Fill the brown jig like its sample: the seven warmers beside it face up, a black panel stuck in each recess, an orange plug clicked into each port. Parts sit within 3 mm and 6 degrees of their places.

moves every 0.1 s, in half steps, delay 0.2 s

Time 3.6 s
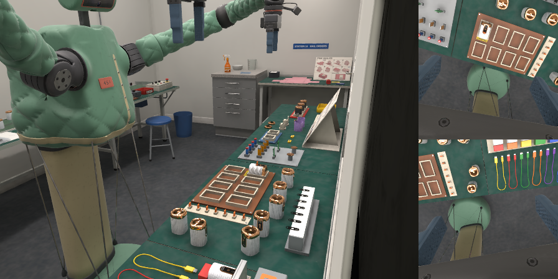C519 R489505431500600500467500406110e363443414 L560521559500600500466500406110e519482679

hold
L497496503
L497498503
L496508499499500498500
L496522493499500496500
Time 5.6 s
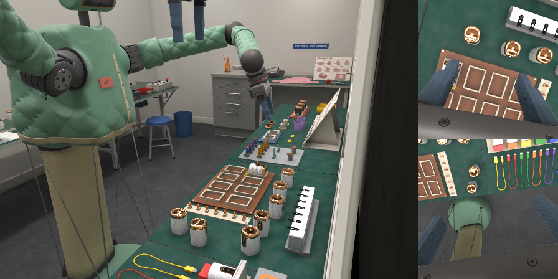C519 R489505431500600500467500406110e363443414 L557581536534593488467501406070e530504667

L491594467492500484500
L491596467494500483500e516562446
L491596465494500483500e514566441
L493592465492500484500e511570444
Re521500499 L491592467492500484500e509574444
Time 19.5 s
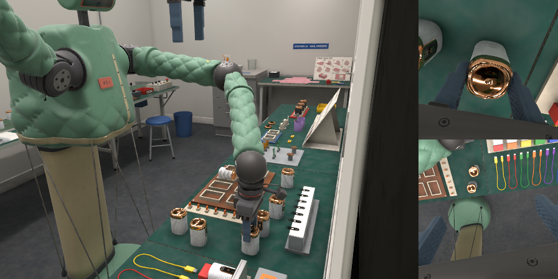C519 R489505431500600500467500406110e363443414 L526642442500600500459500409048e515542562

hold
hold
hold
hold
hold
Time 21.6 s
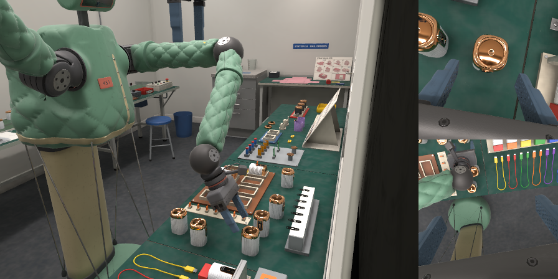C519 R489505431500600500467500406110e363443414 L519634445546586479459500409070e516519562

L499498503
L501510502
L502524499500498500500
Re518504496 L508534498e498562494
Re518504496 L511536496e503580503
L518534496e500570500
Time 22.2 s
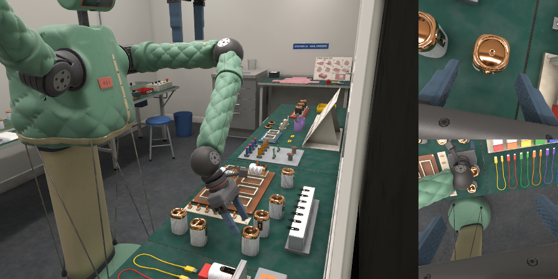C519 R489505431500600500467500406110e363443414 L520637445546586480459500409070e516521562

L519528494e493550492
L516516492
L513508496500500500465
L508502498
L506498500
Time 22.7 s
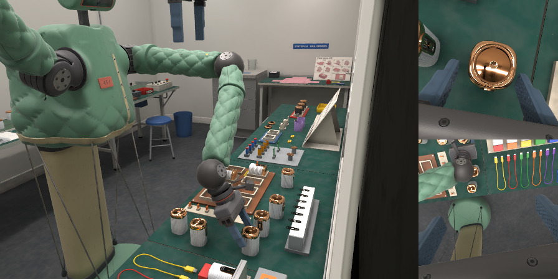C519 R489505431500600500467500406110e363443414 L524645443546587480460500409070e516533562

hold
hold
hold
hold
hold
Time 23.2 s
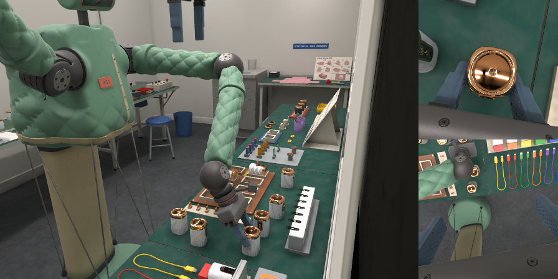C519 R489505431500600500467500406110e363443414 L526646442546587480460500409048e516534562

hold
L497488503501500504500
L495476504502500508500
L495456504505500515500
L492440509510500524500
L490436522514500531500
L487442538515500533500
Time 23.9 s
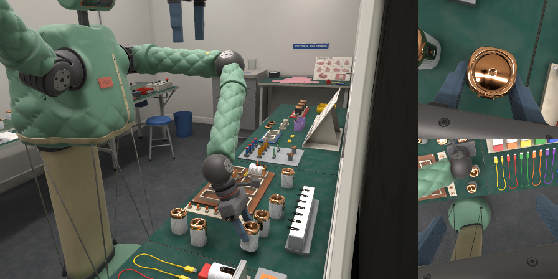C519 R489505431500600500467500406110e363443414 L525641442539591483460500409048e517532563

L486458561516500535500
L484478579516500537500
L482492594516500537500
L482498600516500537500
L481502603516500537500
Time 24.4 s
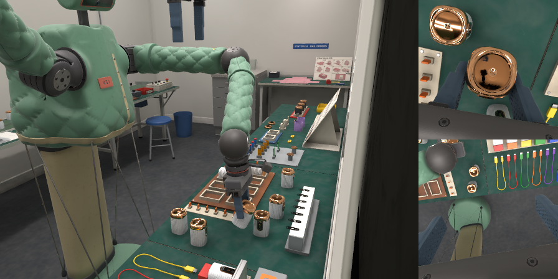C519 R489505431500600500467500406110e363443414 L522630456509600496460500409048e523529575

L479504602516500537500
L479506602518500536500
L481508603518500536500
L481510603518502536500e511544553
L481510603516502537500e509546554
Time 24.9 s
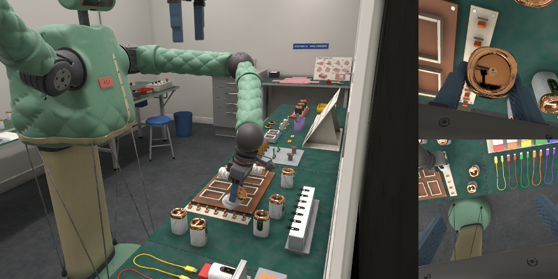C519 R489505431500600500467500406110e363443414 L517631481477597510460500409048e531536595

L481510601516500537500e507548553
L482512600518500536500e504548549
L482514600518500536500e501548548
L481516603519500538500e499550549
L484516600516500537500e498548545
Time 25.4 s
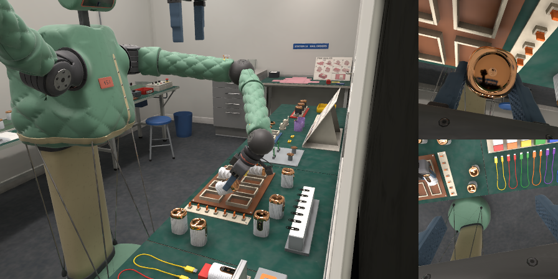C519 R489505431500600500467500406110e363443414 L512635510444579525459500409048e534547616

L486518597516502535500
L486516591515502533500
L487514576513500527500
L490510554511500520500
L494504533508500510500
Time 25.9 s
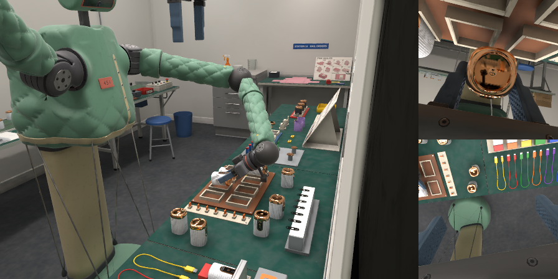C519 R489505431500600500467500406110e362443414 L508639532425557533459499409048e534555628

L495500516504502505500
hold
L499498503
hold
L499498504
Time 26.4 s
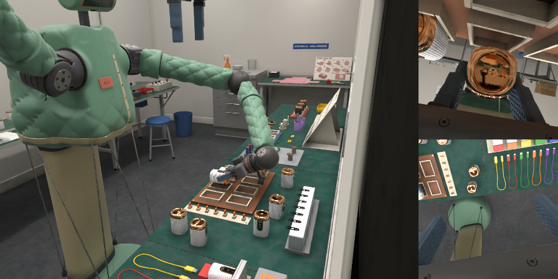C519 R489505431500600500467500406110e362444414 L507641537421550536458500409048e533560632

L499504504
L499510503
L498516501499498498500e496514482
L499520503e496514482
L499518503e496512487
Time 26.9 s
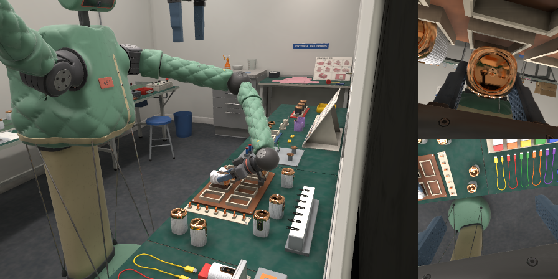C519 R489505431500600500467500406110e363443414 L507643538421550536458500409048e533560632

L499516503
L499510503
L499506503498500501514
hold
hold
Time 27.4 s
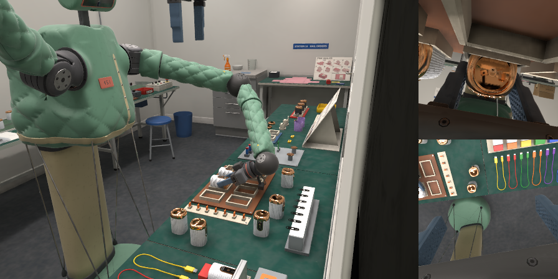C519 R489505431500600500467500406110e362443414 L508647538421551535459500409048e532562631

hold
hold
L499498503
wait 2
L499490503499500496500
L498480501498500492500
L500460500494500487500
L503444501492500484500
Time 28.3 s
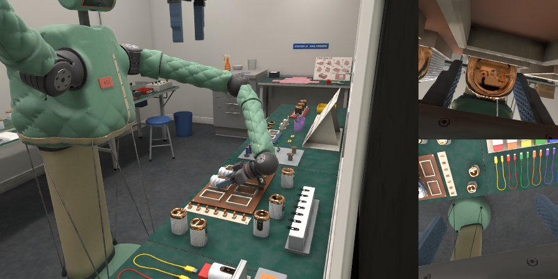C519 R489505431500600500467500406110e363443414 L507647538422552535459500409062e532561632

L503432497491500478500e511444515
L500430487491498478508e511440507
L498442467492498482500
L493464447494496487500
L490484423496496493500
